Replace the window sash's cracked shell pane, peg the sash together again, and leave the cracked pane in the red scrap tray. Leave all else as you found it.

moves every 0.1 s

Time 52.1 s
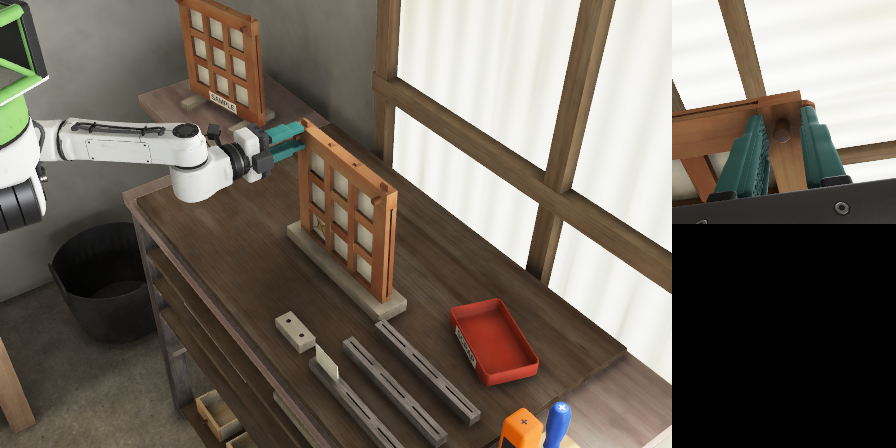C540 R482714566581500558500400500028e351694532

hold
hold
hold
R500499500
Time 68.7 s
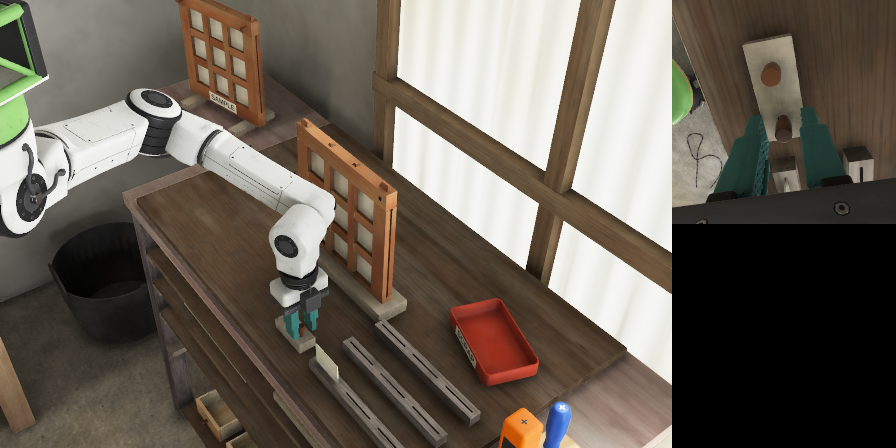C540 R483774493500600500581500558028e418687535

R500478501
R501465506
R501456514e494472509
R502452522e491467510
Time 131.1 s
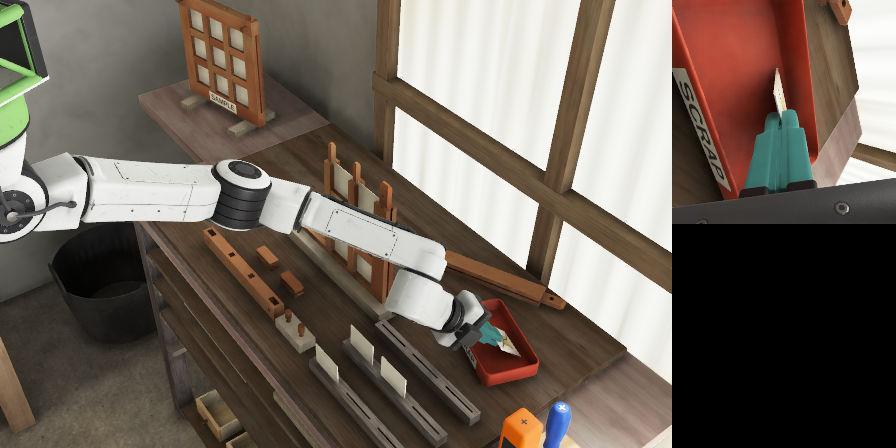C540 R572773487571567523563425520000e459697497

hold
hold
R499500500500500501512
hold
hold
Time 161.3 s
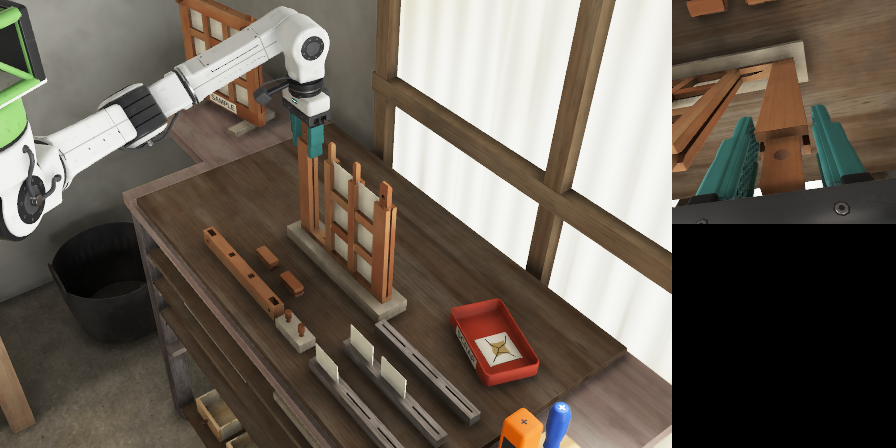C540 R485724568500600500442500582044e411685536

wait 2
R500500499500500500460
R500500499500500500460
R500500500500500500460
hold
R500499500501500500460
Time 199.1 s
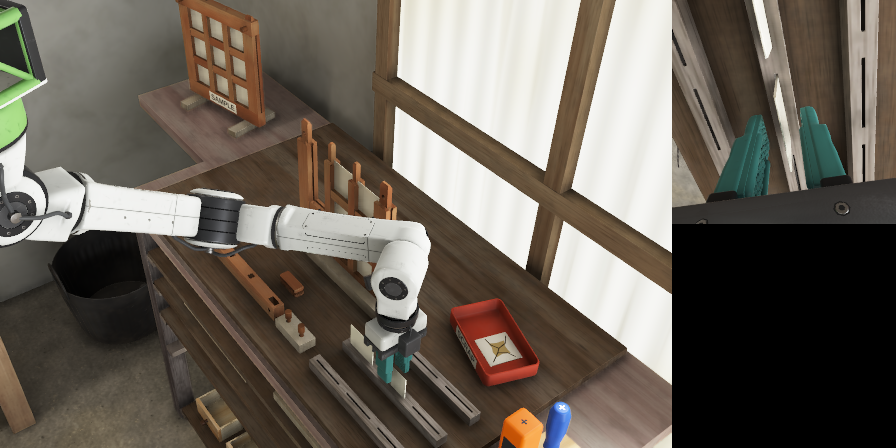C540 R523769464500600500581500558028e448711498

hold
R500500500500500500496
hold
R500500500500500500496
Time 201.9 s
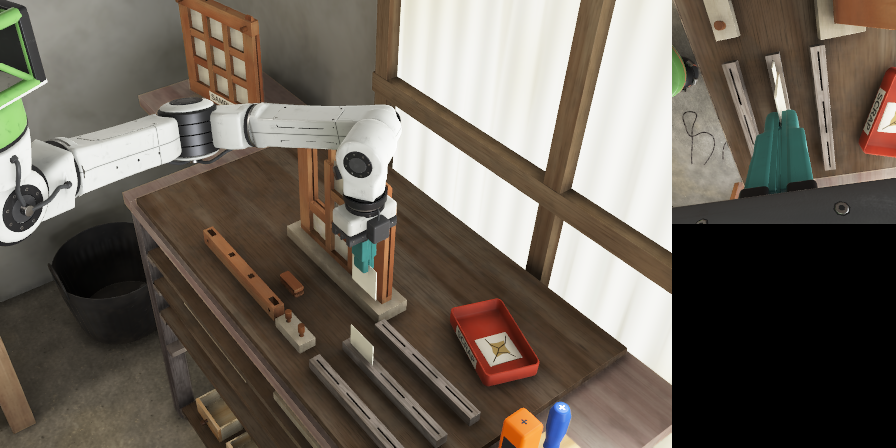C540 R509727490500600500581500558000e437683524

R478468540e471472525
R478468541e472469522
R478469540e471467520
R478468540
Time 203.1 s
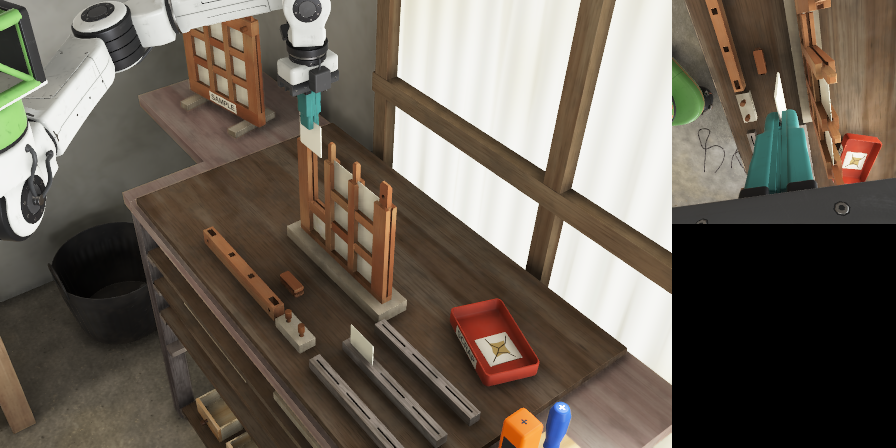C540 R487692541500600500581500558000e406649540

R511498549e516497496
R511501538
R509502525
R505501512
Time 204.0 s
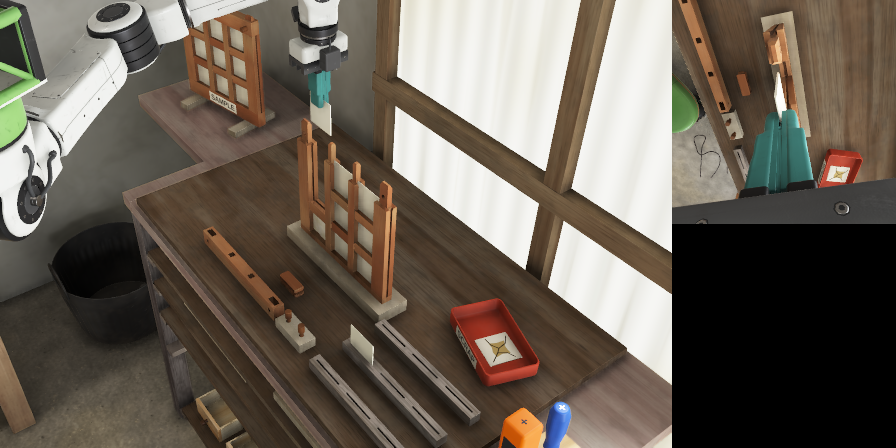C540 R491692558500600500581500558000e413649538

R499515501
R499523501
R499527500
R500525499
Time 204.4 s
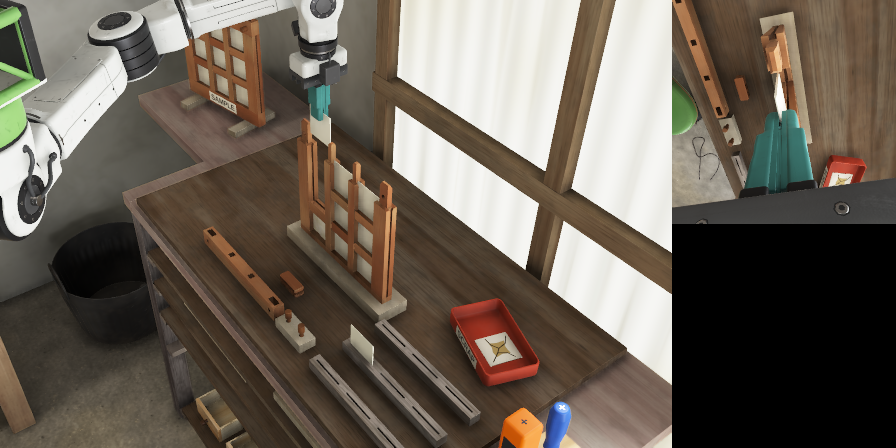C540 R491701559500600500581500558000e412654539

R500519499
R500515500e500505501
R500517500
R500526500
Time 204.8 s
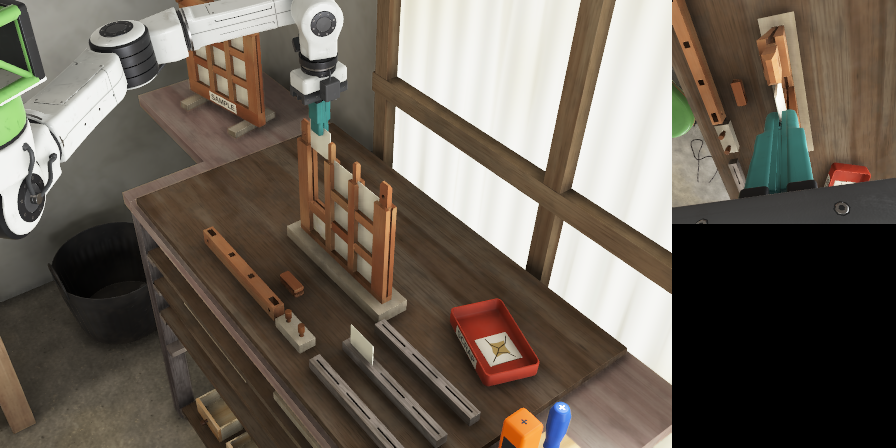C540 R491709559500600500581500558000e411657540

R500534500501500499500
R500532500504500494500
R500526500508500489500e472517506
R500522500510500486500e467515506
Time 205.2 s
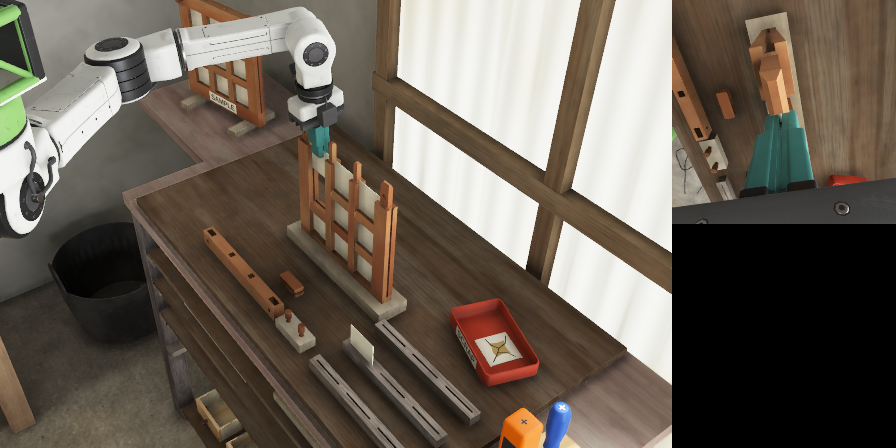C540 R491721559508600505581491558001e406665541

R501525501511500484500e466518505
R502529501512500483506
R501533501512500484506
R502529501509500487506
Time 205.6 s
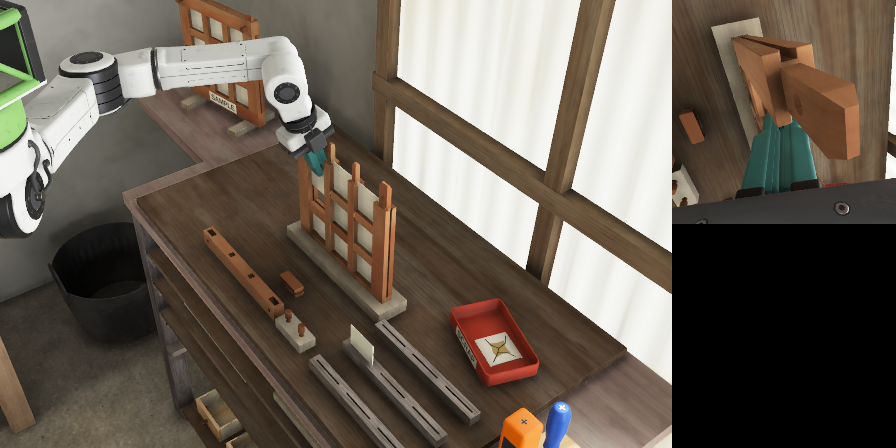C540 R491732559527594520577467555004e393673542

R501524501506500491500
R501517500503500495506
R501512501
R500507501
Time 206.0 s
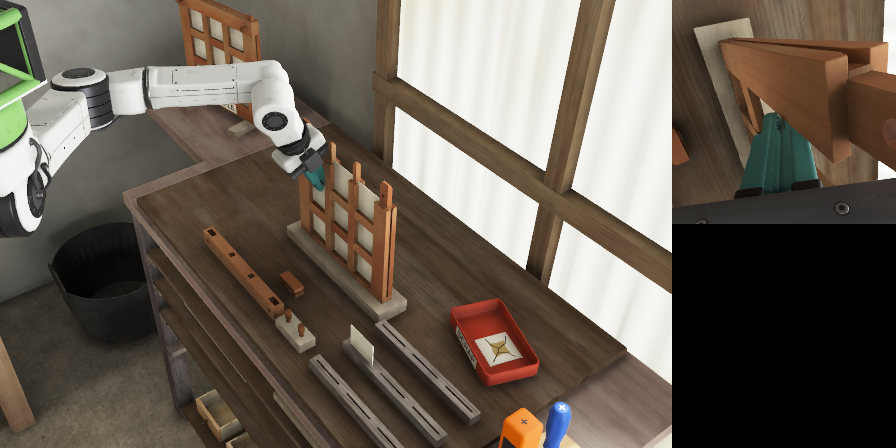C540 R491739559534591524574458553004e389679541

hold
R500501500501500500500
hold
hold
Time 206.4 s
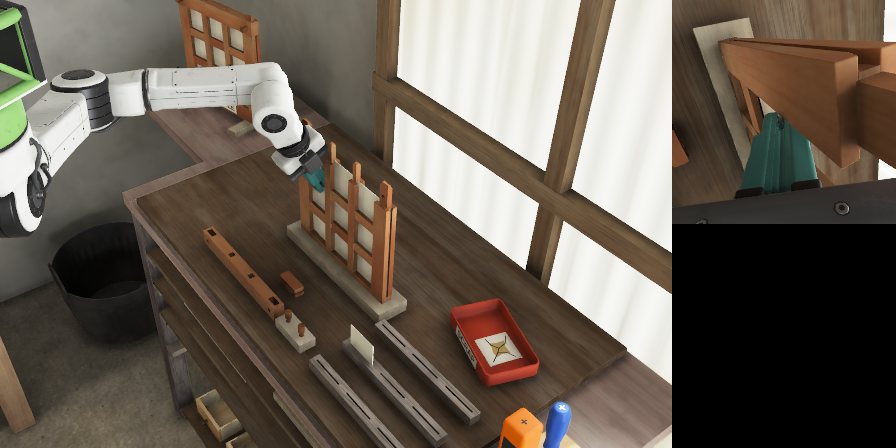C540 R491740559535591524574458553004e389680541

R500501501500500500516
hold
hold
R501501501501500500500
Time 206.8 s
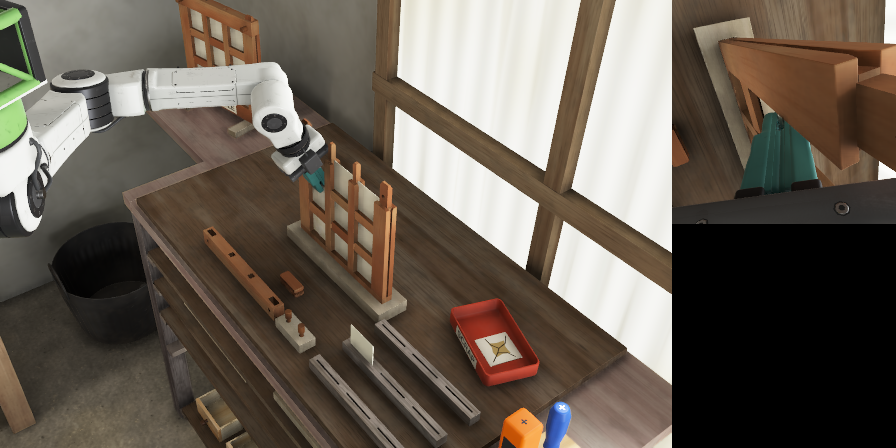C540 R491740559534591524574458553008e389680541

hold
hold
hold
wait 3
R497492497500500500518
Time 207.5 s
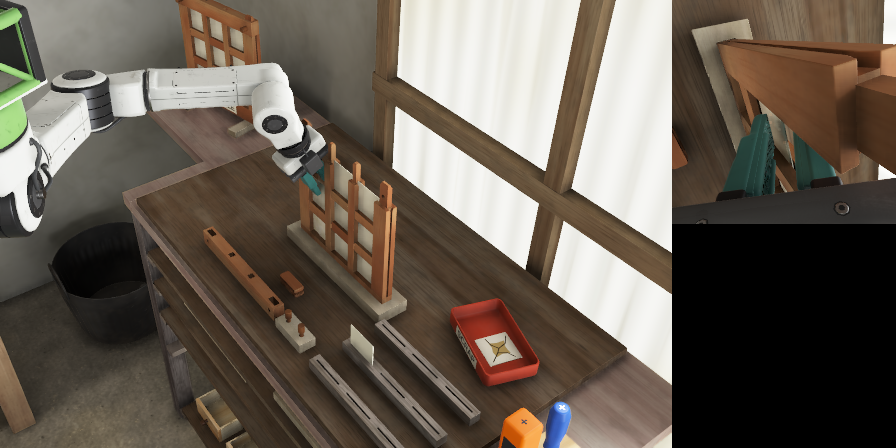C540 R492740559535591525574458552020e389680541

R493483495e493489502
R488470492e488482503
R485462490e484476504
R484460489
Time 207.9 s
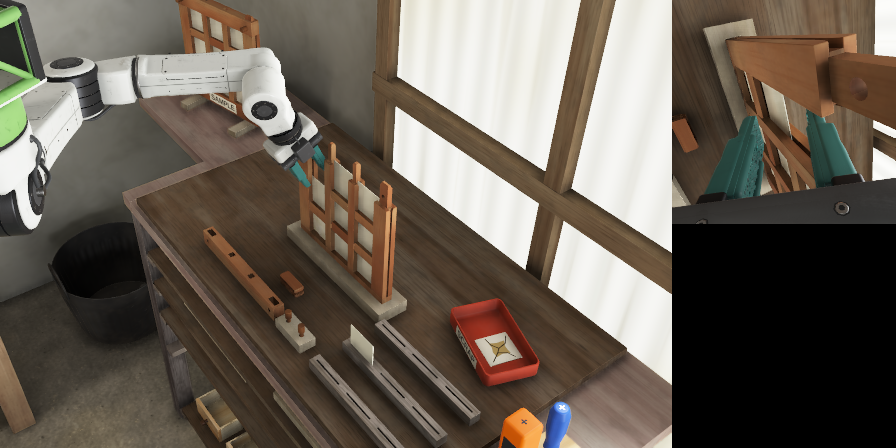C540 R487729556535590525574457552038e384673542

R485464488499500501500
R488478487498500502500
R490496487497500504500
R493517485496500506500
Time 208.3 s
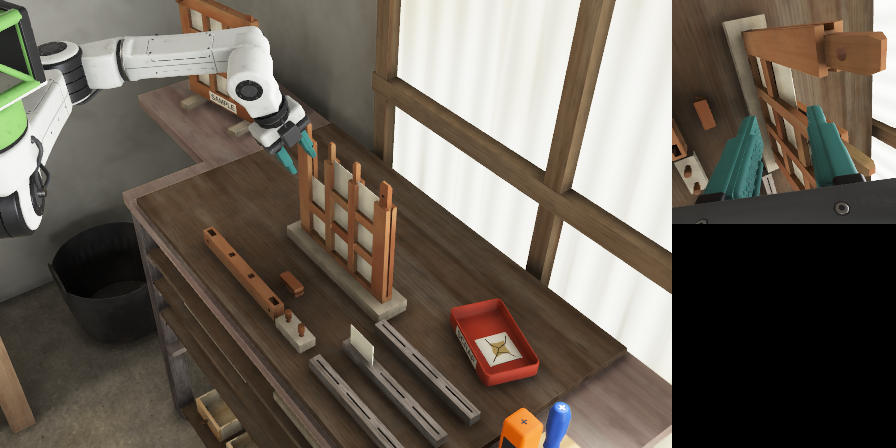C540 R482720551532592523575460553038e381668543

R495533483495500507500
R495544481494500508500e513519498
R495548480494500509500e514518498
R495550479494500510500
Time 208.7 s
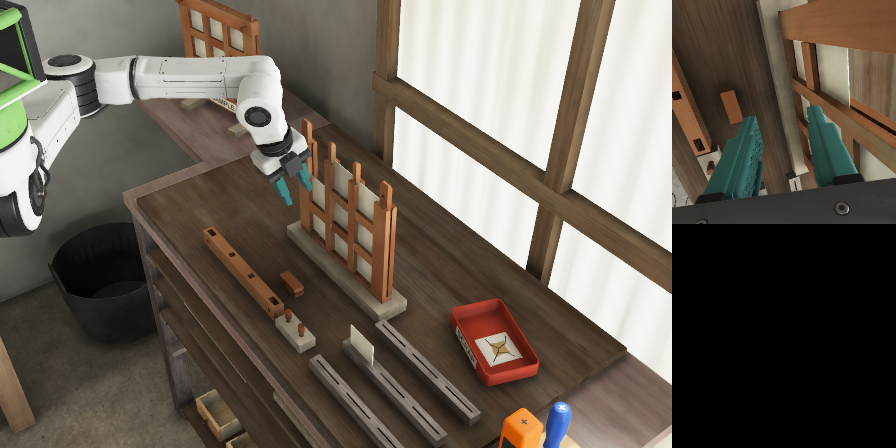C540 R480737543522596515579474556038e385674542

R495550479493500510500
R495549479493500509500
R495549480493500509500
R495548481494500509500e517523492
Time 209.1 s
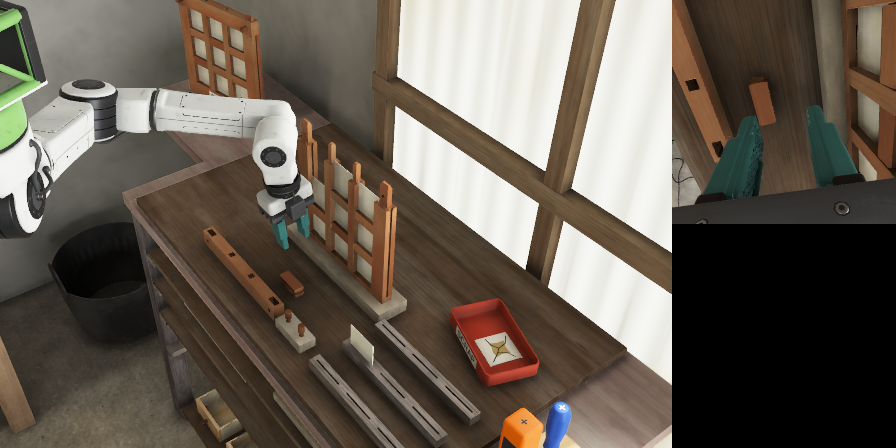C540 R478755536510599507581488557038e392686540

R496545483495500508500e516520492
R497534489497500505500
R498523495
R500511499
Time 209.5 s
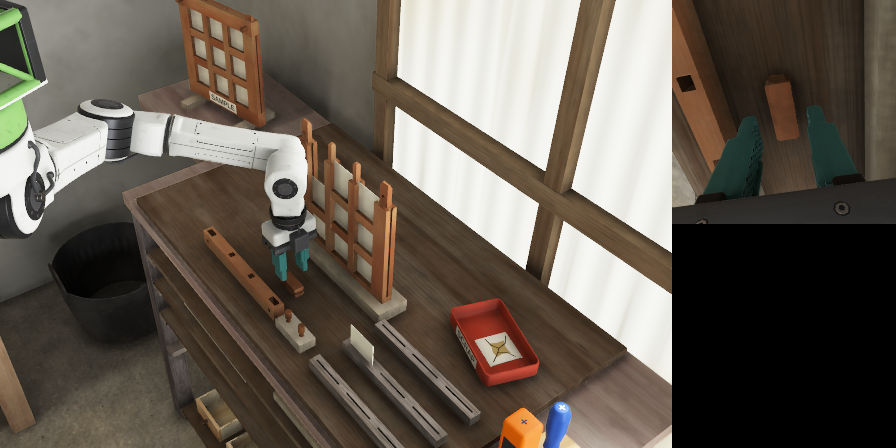C540 R476773530500600500582500558038e397693537

hold
hold
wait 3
R499499500
hold
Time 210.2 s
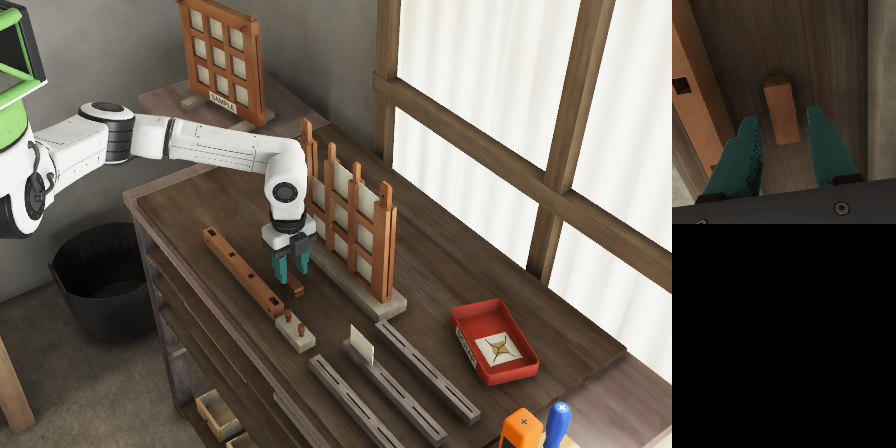C540 R476774530500600500582500558038e397693537

hold
hold
R500505500
R500511500
R500514500
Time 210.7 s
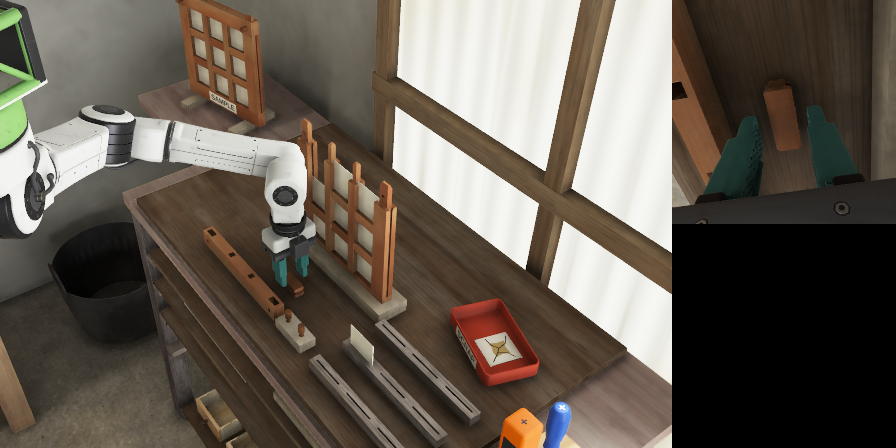C540 R476777530500600500581500558038e397694536

R500513500
R500508500
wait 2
R499499500500500500479
hold
R500500500
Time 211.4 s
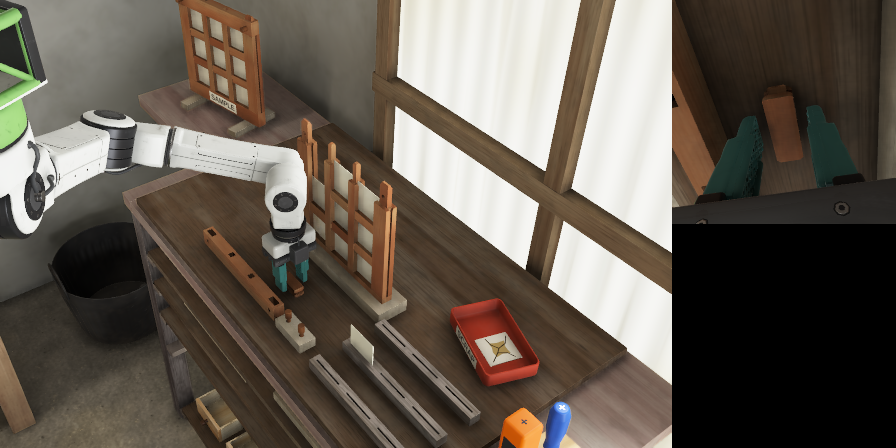C540 R476779530500600500582500558038e397696535

hold
hold
hold
hold
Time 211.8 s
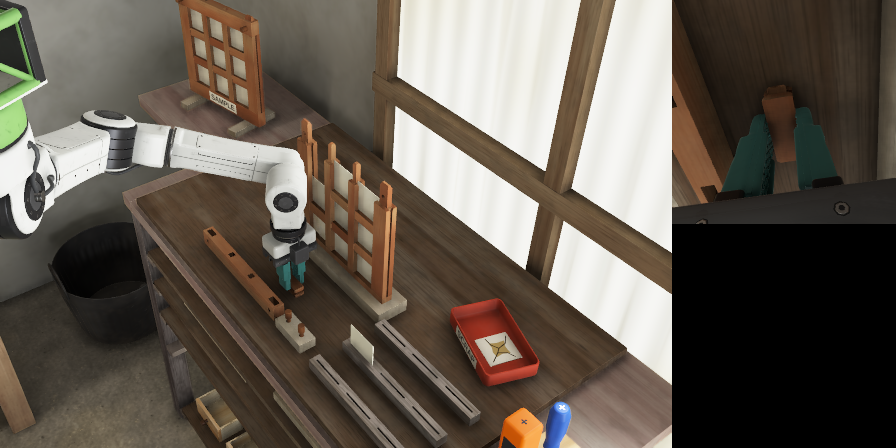C540 R476779530500600500582500558021e397697535

hold
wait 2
R500489500
R500478500
R501466503502500497500e491480508
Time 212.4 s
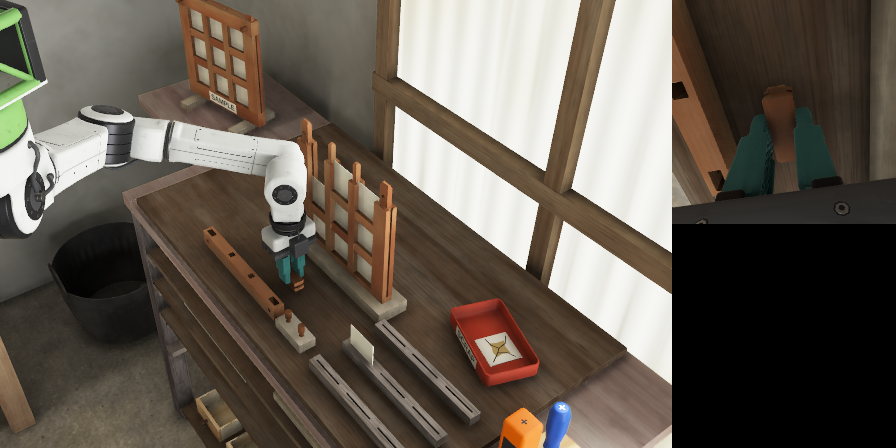C540 R476775530500600501582499558021e397695536

R501461505505500493500e486478509
R502462507508500488500e478481508
R503468509510500486500e473486506
R504470511511500484500e473488504
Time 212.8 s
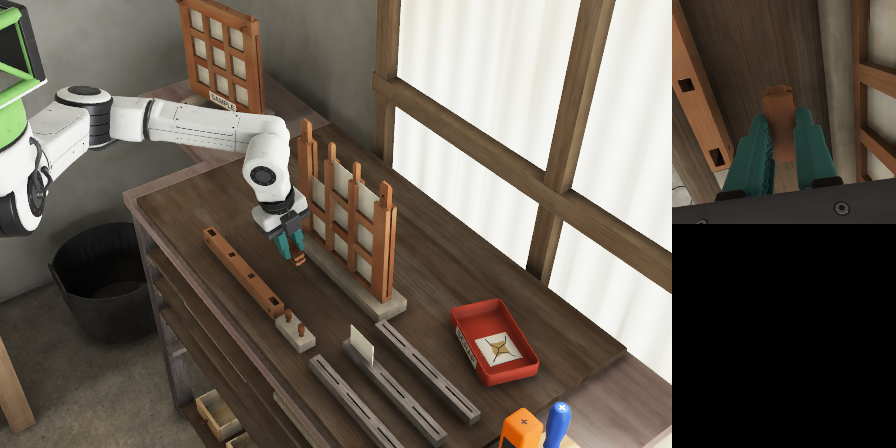C540 R477759534518598513580478556021e388687539

R504471511511500484500
R503471511511500484500
R503470511511500484500
R503469511511500484500
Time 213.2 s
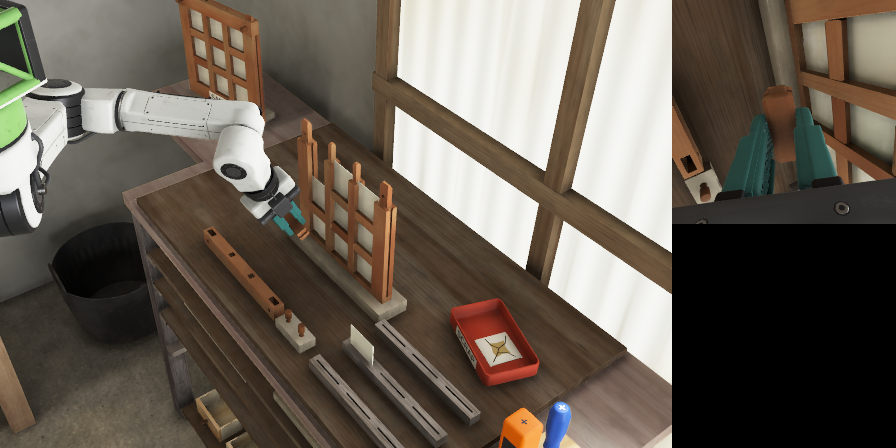C540 R479746538540588528571452551021e377684540

R503469510512500484500
R503469510512500484500
R503469510511500484500
R503469510511500484500
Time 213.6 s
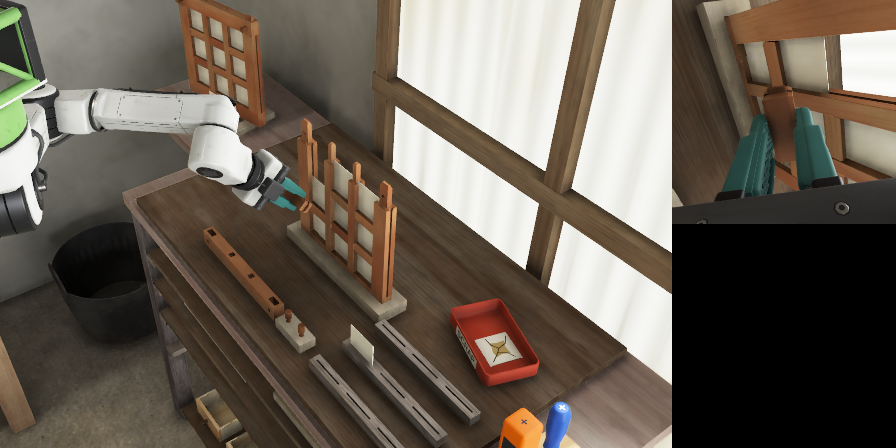C540 R480734543558571541558429541021e367684538

R502468510511500484500
R502468510512500484500
R502468510512500484500
R502468509511500484500
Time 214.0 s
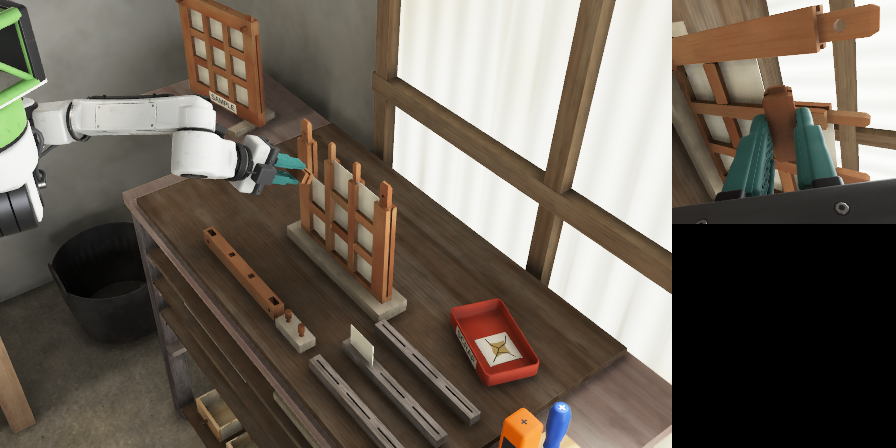C540 R481720547572548551539412527021e358689534

R501468510511500484500
R503469510511500483500
R506471511512500483500
R513475514512500484500
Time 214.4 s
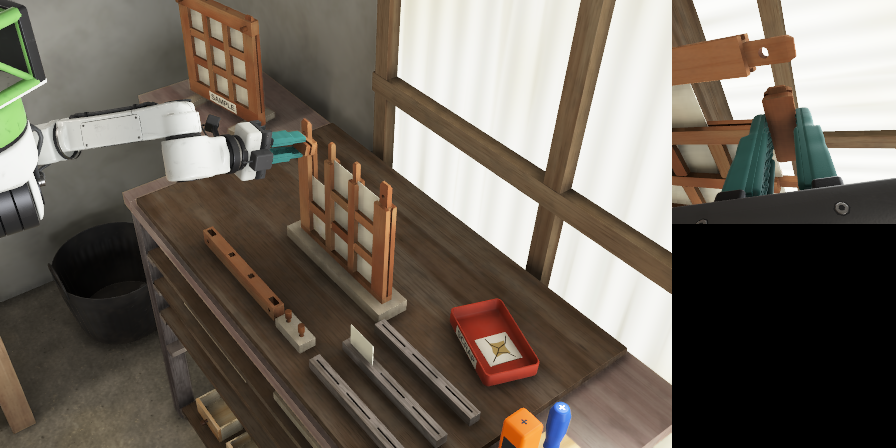C540 R483708551580521556517402512021e353698529

R518480518511500485500
R521486517509500487500
R518492513507500490500
R511497507
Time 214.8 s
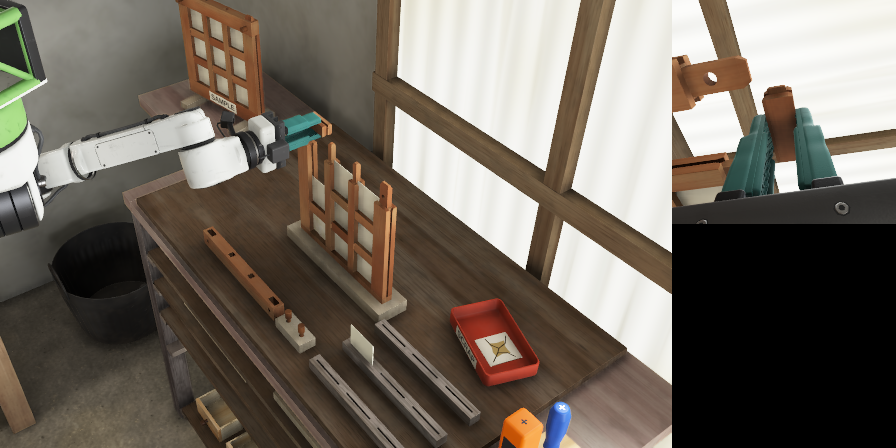C540 R491703558582501557501400500021e358709525

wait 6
R500500499
hold
hold
hold
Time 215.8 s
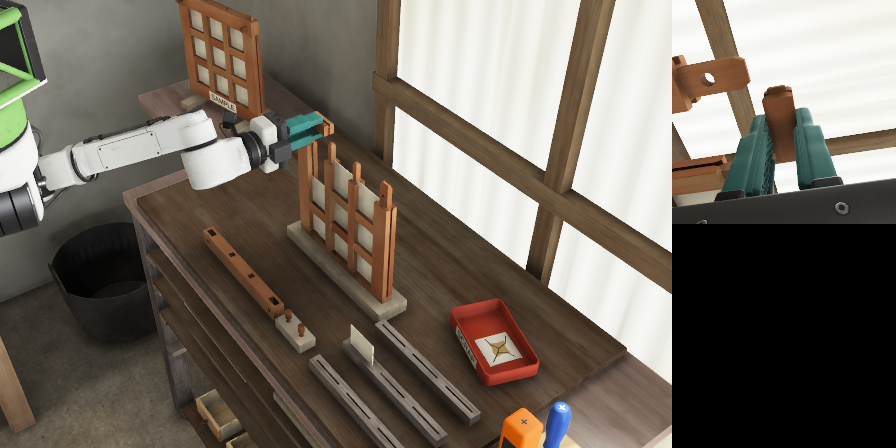C540 R491703558582500558500400500021e359710524

R500506500e499503498
R499514500e499509494
R499522500e499515489
R500525500e499517487
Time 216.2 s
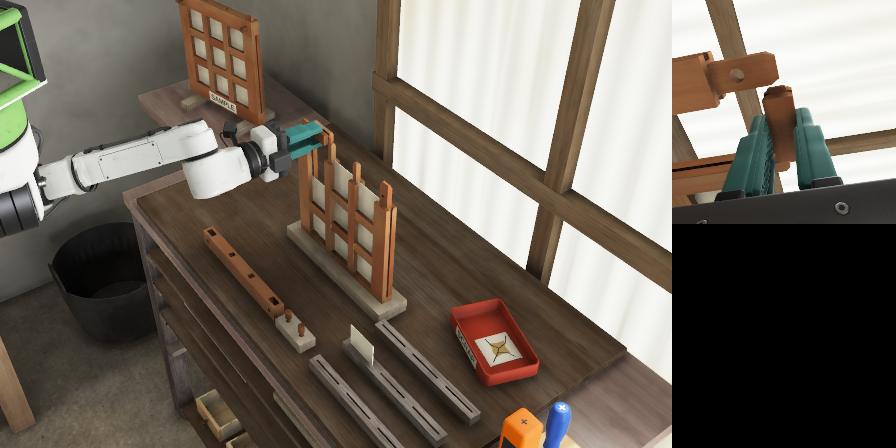C540 R491709558582500558500400500021e358714522

R500523500e500515488
R500519500e500512490
R500515500e500509492
R500515499e501509492
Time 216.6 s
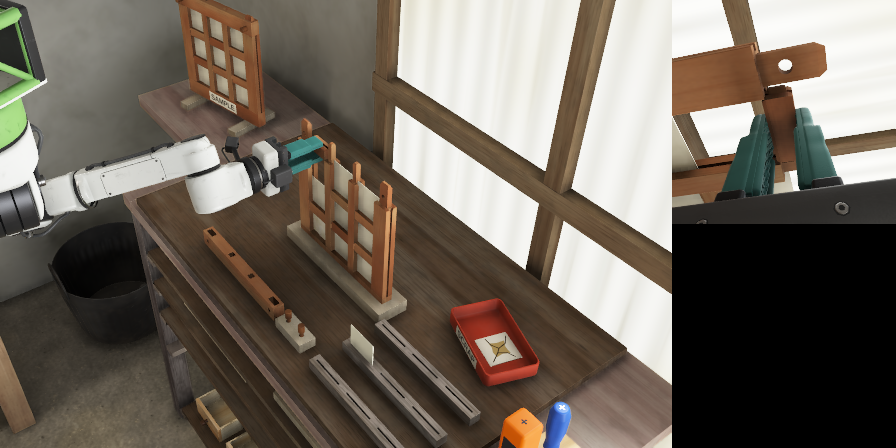C540 R491716558582500558500400500021e358719517

R500519499e501511490
R500523499e501514488
R500527500e502516485
R500527500e502516484
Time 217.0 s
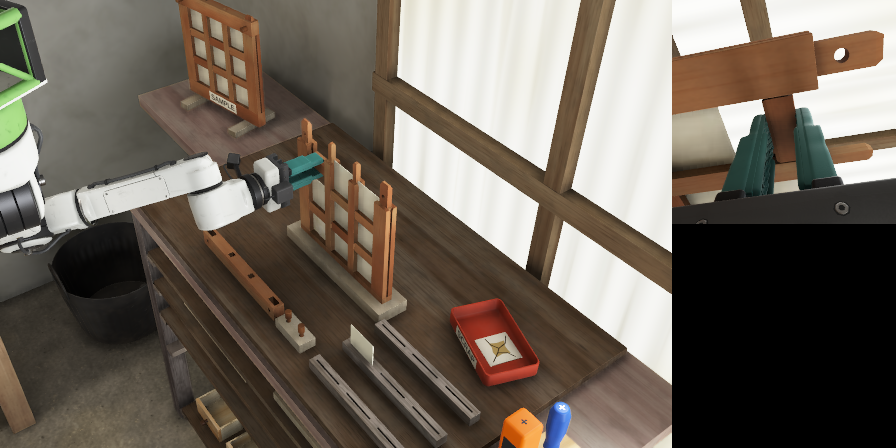C540 R491726558582500558500400500021e359725512

R500523500e502513486
R500519500e502511489
R500515500e502508492
R500511500e501506494
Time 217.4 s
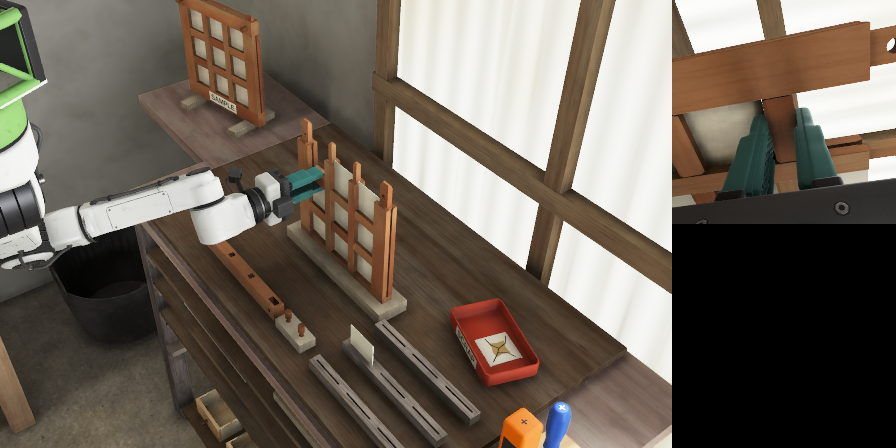C540 R491735558582500558500400500021e360730507

R500506500e501503496
R500502500e500501499
Re500500501
hold
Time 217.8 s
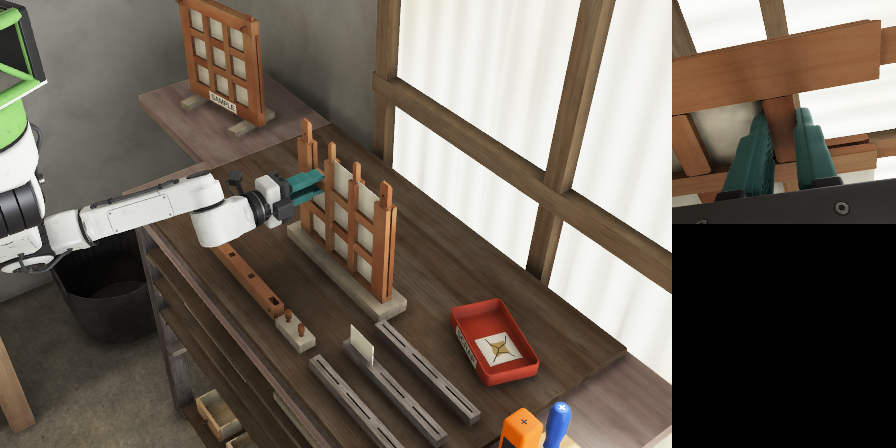C540 R491736558582500558500400500021e360731506

R500500500500500500500
hold
hold
R500500500500500500515
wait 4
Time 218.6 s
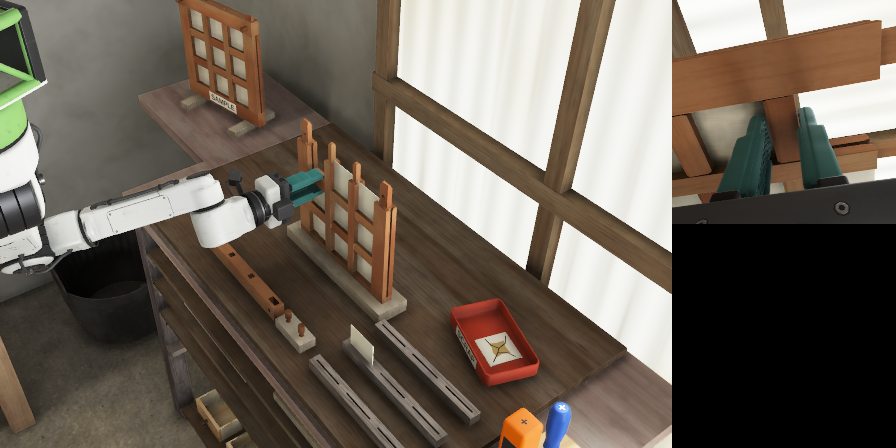C540 R491736558582500558500400500025e360731506

hold
hold
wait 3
R492500494
R484499487
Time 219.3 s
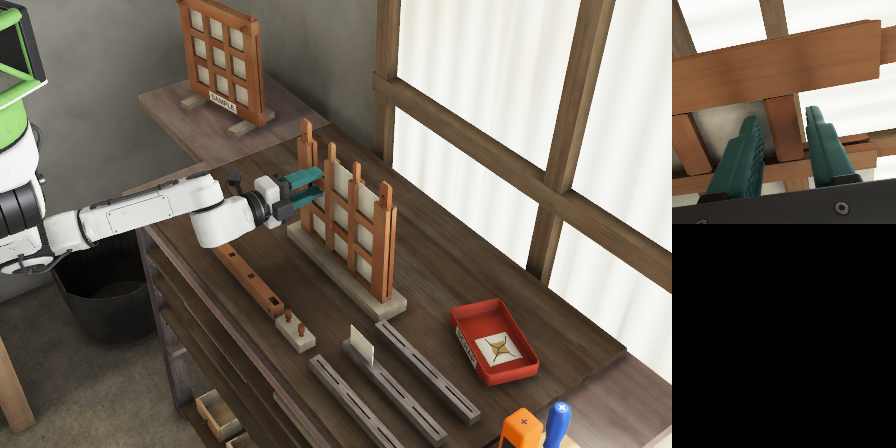C540 R490736557582500558500400500036e359731505

R478500482498500503500
R479501479496500506500
R486503481493500510500
R495504483490500514500
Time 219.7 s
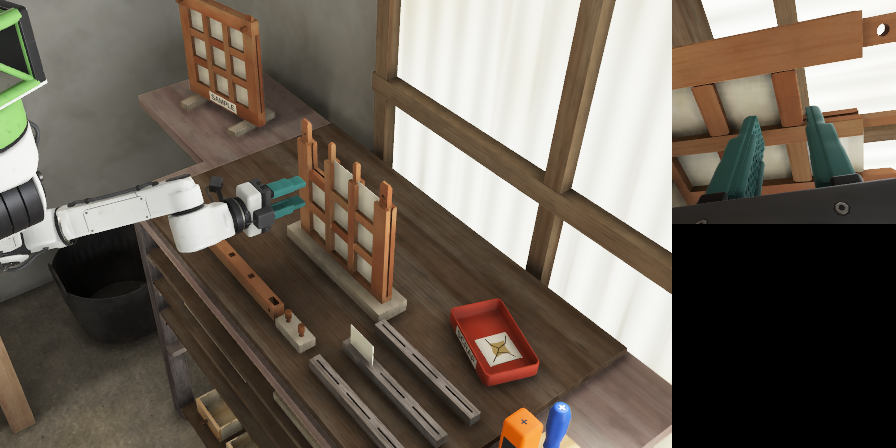C540 R482737549581509558508400506036e350726506

R500505484489500516500e506461541
R501505484489500516500e513463538
R501505485488500516500e517467533
R501504485488500517500
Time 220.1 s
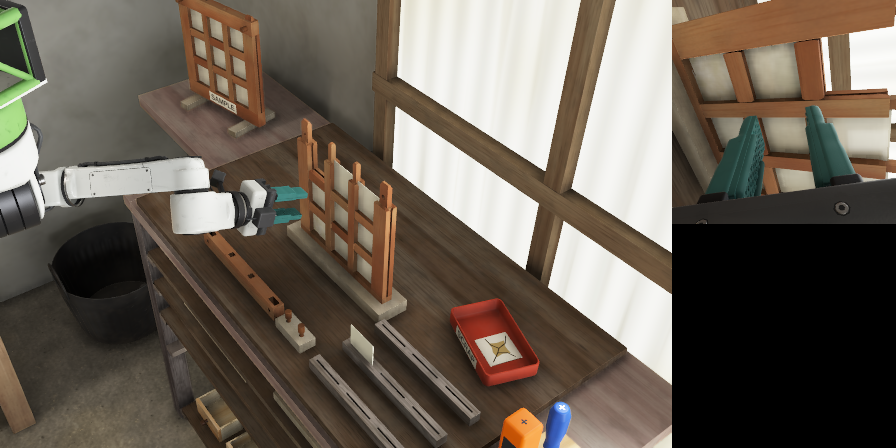C540 R482739543576537554530407521036e354712521

R501504484489500517500
R501504483489500516500
R503505482488500516500
R506507478488500516500
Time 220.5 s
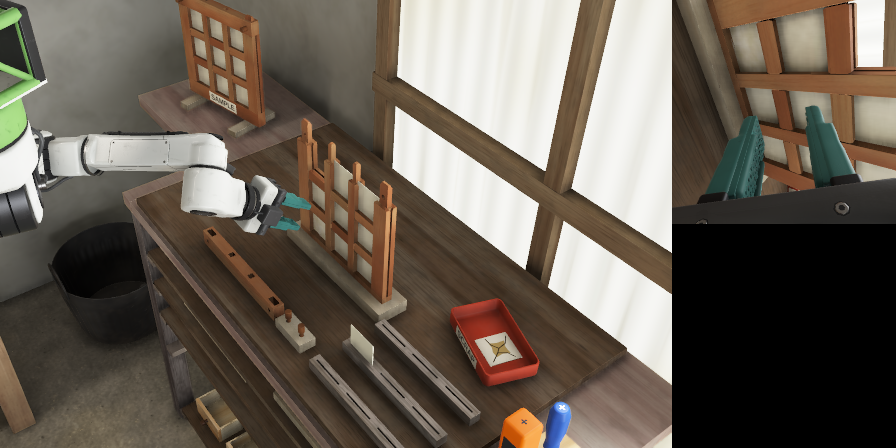C540 R482741536564562546550421536036e364701531

R510508473489500516500
R514509468489500516500
R519511462489500516500
R523513458488500516500
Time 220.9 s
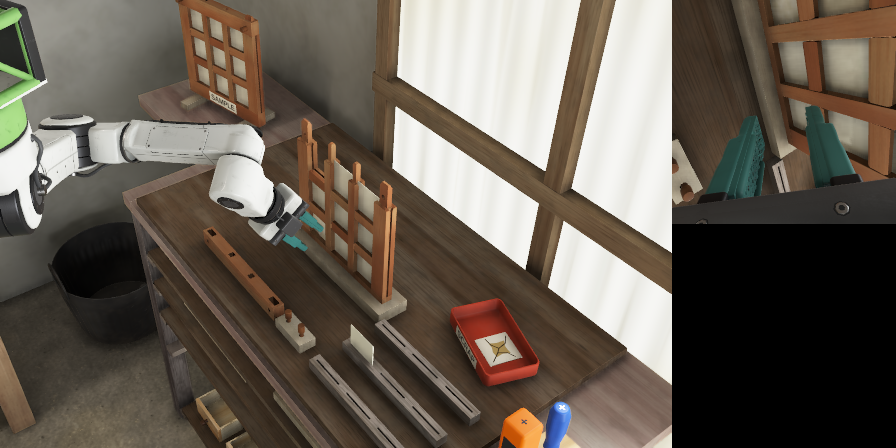C540 R487744525550579535565439546036e384698535

R524513456488500516500
R524513455489500516500
R525513455489500516500e560500487
R525512455489500516500
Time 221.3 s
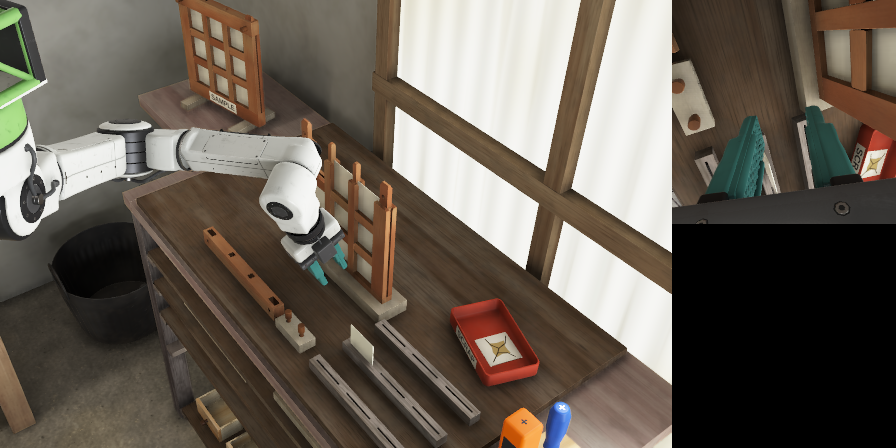C540 R498750504526595519577467555036e409699532

R525511456489500515500
R523512456489500515500
R519515463491500513500
R515519471493500510500
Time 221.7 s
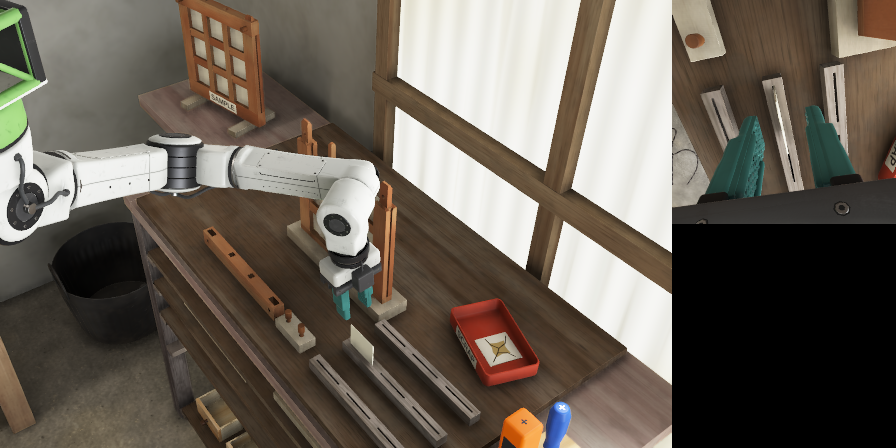C540 R508756487505600504581493558036e431700521

R509524483495500505500
R504526493498500502500
R501524498
R501520499
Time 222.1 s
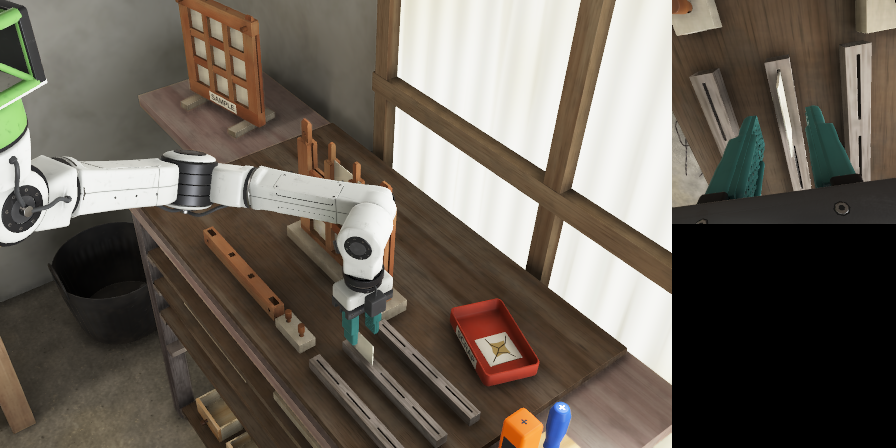C540 R510766482499600500582500558036e435704516

R500512500e499502499
hold
hold
hold
R500499500500500500496
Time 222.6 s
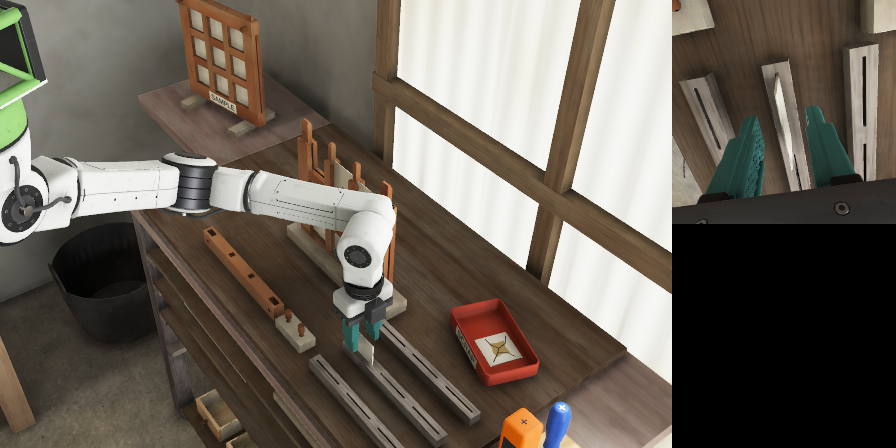C540 R510769482500600500582500558036e435705515

hold
hold
hold
R500500500500500500496
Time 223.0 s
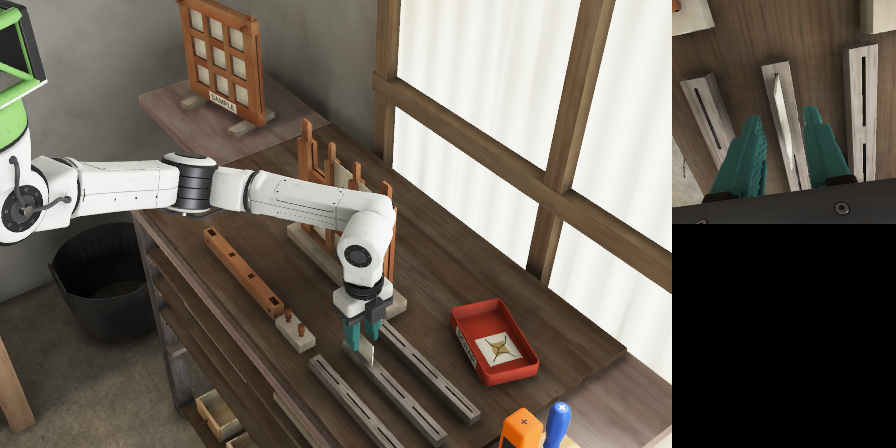C540 R510769482500600500582500558032e435705516

hold
R499500500500500500496
hold
R500500500500500500496
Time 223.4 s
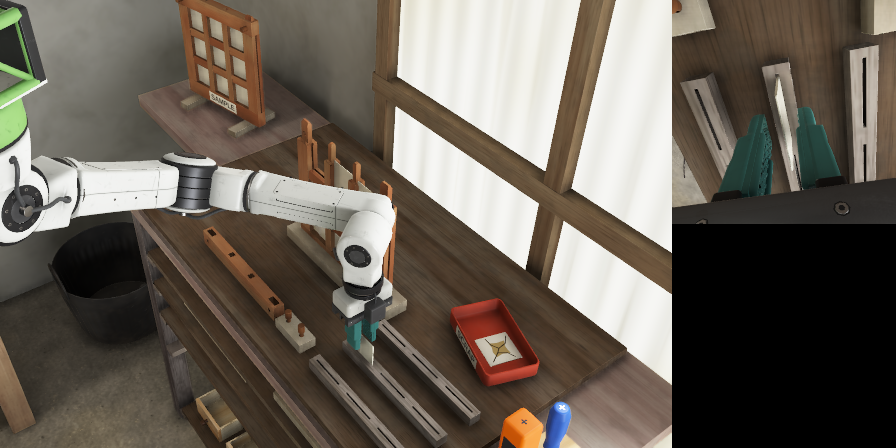C540 R510769482500600500582500558020e435705516

hold
R500499499500500500496
hold
R500499500500500500496
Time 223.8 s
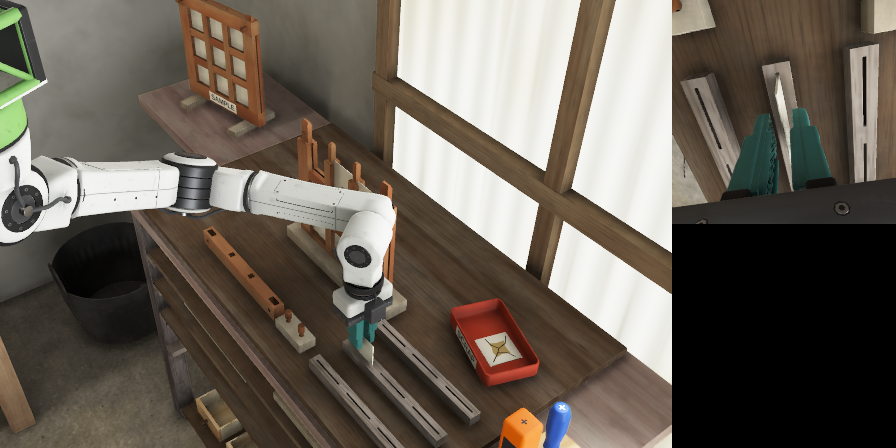C540 R510769482500600500582500558012e435705516

hold
R500500500500500500497
hold
R500500500500500500497
